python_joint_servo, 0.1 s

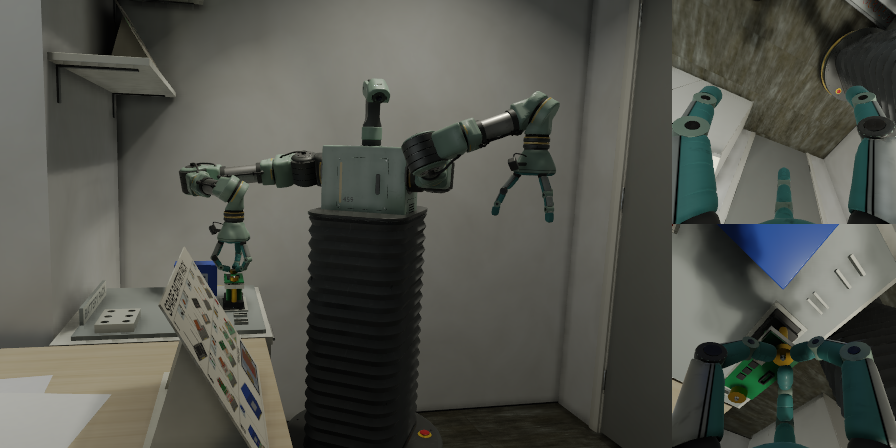R joints 69 72 -80 136 -135 106 75, 326 -318 101, 0 0 -100, -71 70 0, 19, tips 0 -18 132, 15 8 132, -14 10 132. L joints 98 1 66 107 18 143 101, 330 500 334, 0 0 -100, 0 -100 0, 142, tips 0 82 147, 71 -41 147, -71 -41 147. Torso joints 327. Base. Camera 1740 537 470, -93 -35 -13, -36 93 3
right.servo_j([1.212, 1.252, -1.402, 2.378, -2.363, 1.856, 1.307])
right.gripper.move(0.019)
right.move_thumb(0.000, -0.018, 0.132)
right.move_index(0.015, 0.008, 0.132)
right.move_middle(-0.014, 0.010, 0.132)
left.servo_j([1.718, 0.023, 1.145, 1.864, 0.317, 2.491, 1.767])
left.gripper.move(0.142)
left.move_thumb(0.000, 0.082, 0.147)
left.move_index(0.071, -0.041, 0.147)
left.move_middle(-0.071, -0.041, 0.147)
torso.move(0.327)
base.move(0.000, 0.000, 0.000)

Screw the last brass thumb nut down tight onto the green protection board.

right.servo_j([1.118, 1.242, -1.289, 2.375, -2.392, 1.908, 1.959])
right.gripper.move(0.004)
right.move_thumb(0.000, -0.009, 0.126)
right.move_index(0.002, 0.003, 0.123)
right.move_middle(-0.004, -0.001, 0.123)
